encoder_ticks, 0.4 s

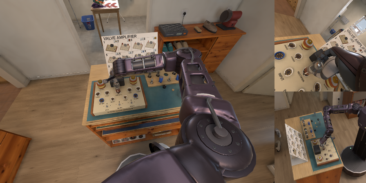R joints 79 52 -92 111 44 -69 74, 531 -177 151, 0 0 -100, 100 -8 0, 27, tips 13 20 104, 20 59 106, 6 60 105, -9 35 47, -18 35 43. Torso joints 761. Base. Head -35 53. Camera 113 -45 614, 50 -34 -80, -57 -82 0
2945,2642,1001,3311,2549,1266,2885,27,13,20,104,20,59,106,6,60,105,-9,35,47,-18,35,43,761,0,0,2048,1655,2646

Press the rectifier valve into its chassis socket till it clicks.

2940,2644,1000,3315,2536,1268,2890,13,15,39,98,19,49,103,5,50,102,-9,35,47,-18,35,43,761,0,0,2048,1655,2646
